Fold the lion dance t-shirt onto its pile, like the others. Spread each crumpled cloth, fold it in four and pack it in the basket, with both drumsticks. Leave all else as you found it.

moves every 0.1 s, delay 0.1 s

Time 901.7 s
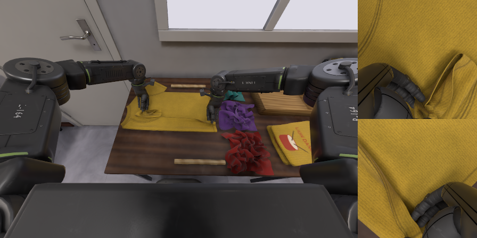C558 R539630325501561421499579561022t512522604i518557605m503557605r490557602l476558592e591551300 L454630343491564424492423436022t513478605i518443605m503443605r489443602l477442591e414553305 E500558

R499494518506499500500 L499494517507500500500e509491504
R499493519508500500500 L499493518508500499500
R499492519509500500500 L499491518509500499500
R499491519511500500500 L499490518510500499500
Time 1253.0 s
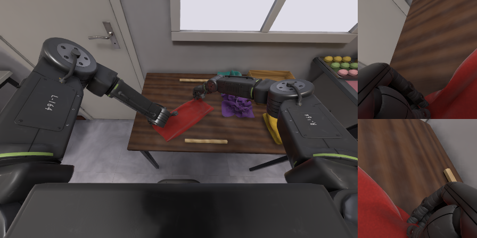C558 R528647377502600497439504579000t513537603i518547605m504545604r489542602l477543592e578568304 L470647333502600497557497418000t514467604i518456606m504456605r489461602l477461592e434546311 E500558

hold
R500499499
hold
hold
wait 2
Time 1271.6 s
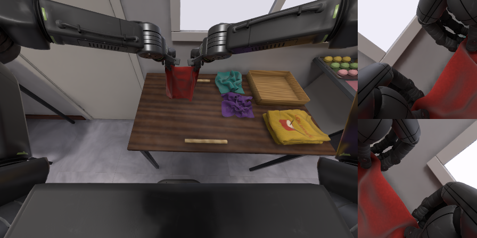C558 R517582362501598517470484594000t515534603i518547605m504546604r489543602l477543592e584516295 L491582363500598517465517408001t513467603i519454605m503453604r490459602l477458592e419519300 E500558

hold
hold
hold
hold
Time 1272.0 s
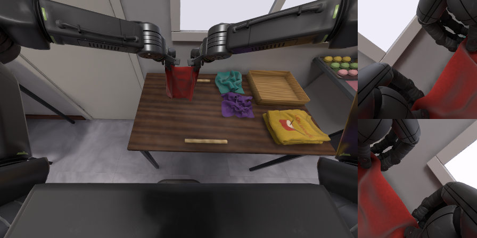C558 R517582362501598517470484594000t515534603i518547605m504546604r489543602l477543592e584516295 L491583363500598517465516408001t513467603i519454605m503453604r490459602l477458592e419519300 E500558

hold
hold
hold
hold
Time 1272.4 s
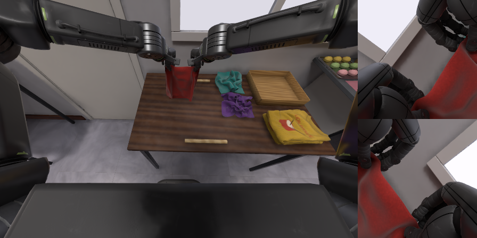C558 R517582362501598517470484594000t515534603i518547605m504546604r489543602l477543592e584516295 L491583363500598517465516408001t513467603i519454605m503453604r490459602l477458592e419519300 E500558

hold
hold
hold
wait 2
B500498500
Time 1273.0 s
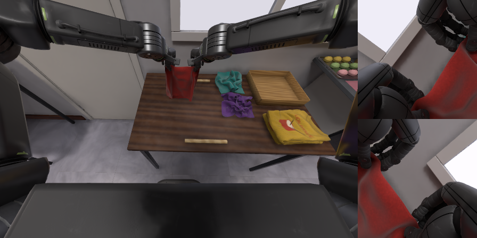C558 R517582362501598517470484594000t515534603i518547605m504546604r489543602l477543592e584516295 L491583363500598517465516408001t513467603i519454605m503453604r490459602l477458592e419519300 E500558

B501492500
B503484500
B504475500
B506466500
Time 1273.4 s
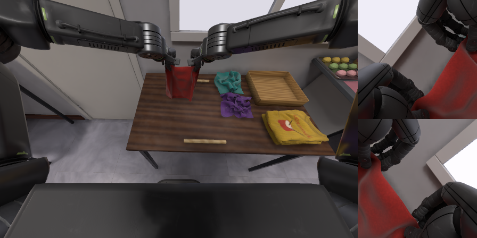C558 R517582363501598517470484594000t515534603i518547605m504546604r489543602l477543592e585516295 L491582363501598518465517408001t513467603i519454605m503453604r490459602l477458592e420519300 E500558

B507458499
B508452499
B508446500
B510441500
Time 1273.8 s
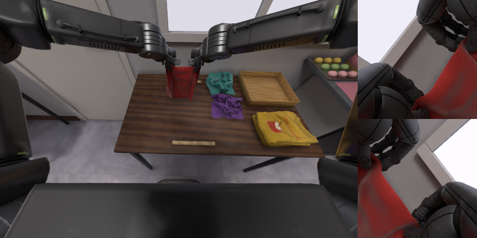C558 R517582362501598517470484594000t515534603i518547605m504546604r489543602l477543592e585516295 L491583363501598517465516408001t513467603i519454605m503453604r490459602l477458592e419519300 E500558

B510436500
B511432499
B511429499
B512428499
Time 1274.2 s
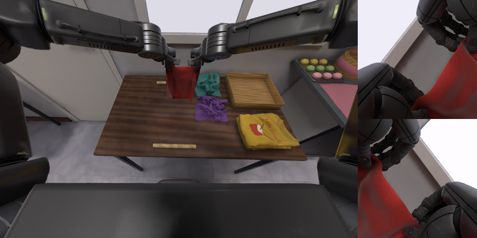C558 R517582362501598517470484594000t515534603i518547605m504546604r489543602l477543592e585516295 L491583363501598517465517408001t513467603i519454605m503453604r490459602l477458592e419519300 E500558

B512428500
B512429500
B511430499
B511432499
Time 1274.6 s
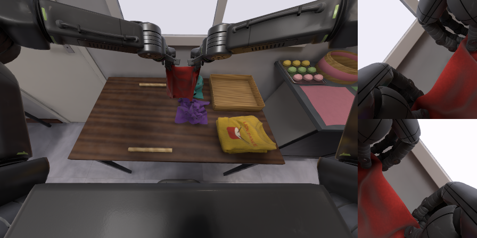C558 R517582362501598517470484594000t515534603i518547605m504546604r489543602l477543592e584516295 L491583363500598517465516408001t513467603i519454605m503453604r490459602l477458592e418519300 E500558

B510436499
B510441500
B509447500
B508453500
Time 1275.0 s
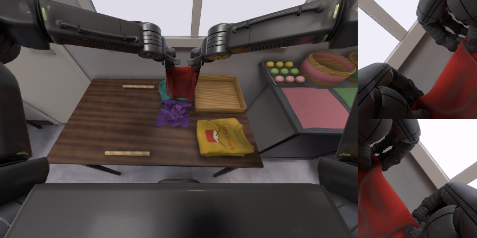C558 R517582362501598517470484594000t515534603i518547605m504546604r489543602l477543592e583516295 L491582363500598517465516408001t513467603i519454605m503453604r490459602l477458592e418519300 E500558

B506460499
B505468500
B504476500
B502485500
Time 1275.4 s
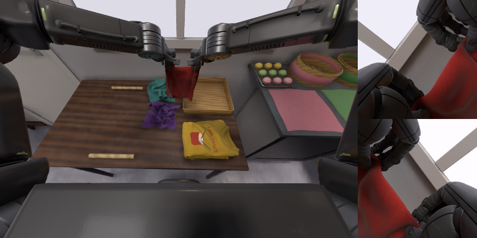C558 R516582362501598517470484594000t515534603i518547605m504546604r489543602l477543592e583516295 L491583363500598517465516408001t513467603i519454605m503453604r490459602l477458592e418519299 E500558

B501493500
hold
B500499500
B500498500
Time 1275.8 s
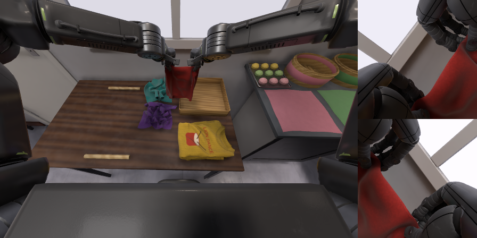C558 R516582362501598517470484594000t515534603i518547605m504546604r489543602l477543592e583516295 L491582363500598517465516408001t513467603i519454605m503453604r490459602l477458592e418519300 E500558

B501497500
B501496500
B501495500
B501494500
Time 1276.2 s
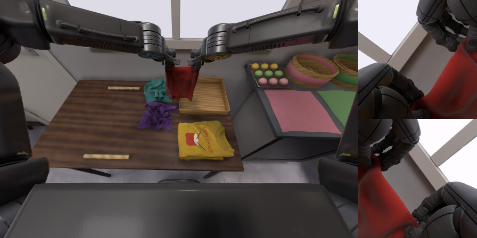C558 R517582362501598517470484594000t515534603i518547605m504546604r489543602l477543592e584516295 L491582363500598517465516408001t513467603i519454605m503453604r490459602l477458592e419519300 E500558

B501493500
B501492500
B501492500
B501491500
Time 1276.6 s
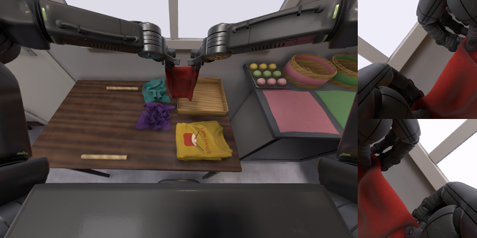C558 R517582362501598517470484594000t515534603i518547605m504546604r489543602l477543592e584516295 L491583363501598517465517408001t513467603i519454605m503453604r490459602l477458592e419519300 E500558

B502490500
B502490500
B502490499
B501489499
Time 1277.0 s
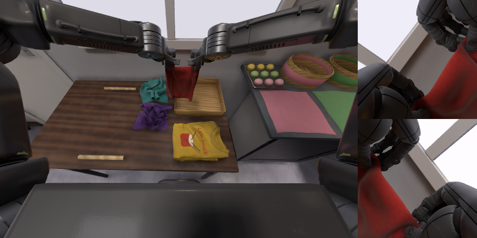C558 R517582362501598517470484594000t515534603i518547605m504546604r489543602l477543592e585516295 L491582363501598517465517408001t513467603i519454605m503453604r490459602l477458592e419519300 E500558

B502489500
B502489500
B502489500
B502488500
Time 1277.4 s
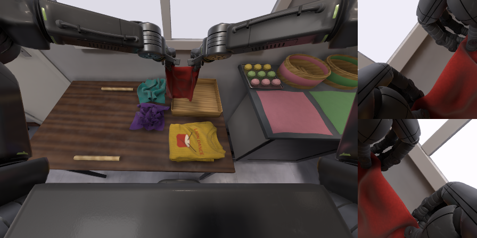C558 R517582362501598517470484594000t515534603i518547605m504546604r489543602l477543592e584516295 L491582363500598517465517408001t513467603i519454605m503453604r490459602l477458592e419519300 E500558

B502489500
B502489500
B501489500
B501489500
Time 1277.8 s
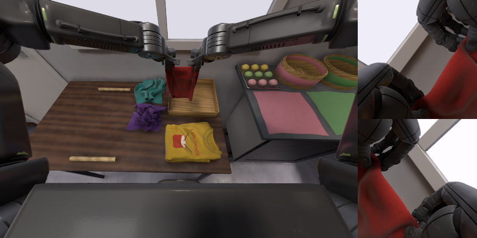C558 R517582362501598517470484594000t515534603i518547605m504546604r489543602l477543592e584516295 L491583363500598517465516408001t513467603i519454605m503453604r490459602l477458592e419519300 E500558

B502490500
B502491500
B502491500
B501492500
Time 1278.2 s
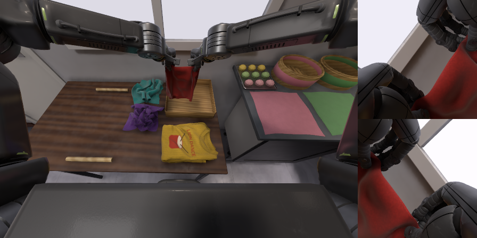C558 R517582362501598517470484594000t515534603i518547605m504546604r489543602l477543592e584516295 L491582363500598518465517408001t513467603i519454605m503453604r490459602l477458592e419519300 E500558

B501492500
B501493500
B501494500
B501495500
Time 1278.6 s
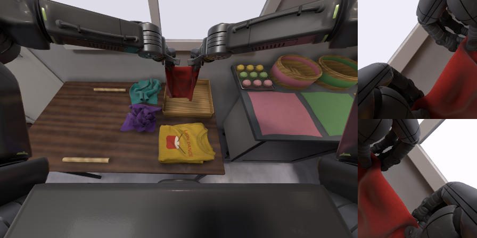C558 R517582362501598517470484594000t515534603i518547605m504546604r489543602l477543592e584516295 L491582363500598517465517408001t513467603i519454605m503453604r490459602l477458592e419519300 E500558

B501496500
B501497500
B500498500
hold
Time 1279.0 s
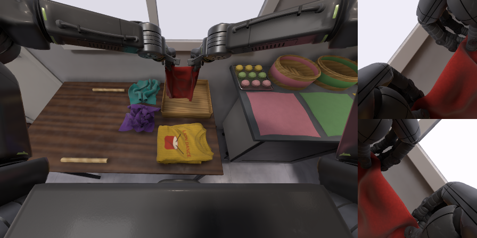C558 R517582362501598517470484594000t515534603i518547605m504546604r489543602l477543592e584516295 L491583363500598517465516408001t513467603i519454605m503453604r490459602l477458592e419519300 E500558

hold
hold
hold
hold
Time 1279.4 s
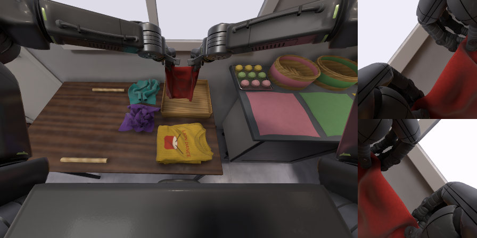C558 R517582362501598517470484594000t515534603i518547605m504546604r489543602l477543592e584516295 L491582363500598517465517408001t513467603i519454605m503453604r490459602l477458592e419519300 E500558

hold
hold
hold
hold
